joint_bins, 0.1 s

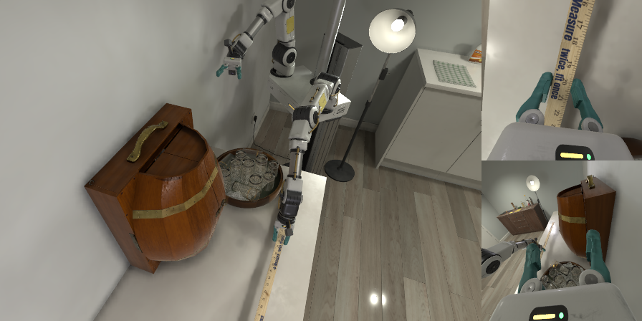R joints -8 5 8 121 -60 -47 -136, 494 64 498, 58 81 -11, 82 -58 0, 72. L joints 32 85 -26 47 -138 -29 -17, 508 602 61, 29 29 -91, 71 -71 0, 27. Torso joints 743. Camera 908 997 1035, -33 -62 -71, -90 43 3

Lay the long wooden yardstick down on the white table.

121 128 121 127 128 128 129 255 128 128 128 127 127 127 129 0 120
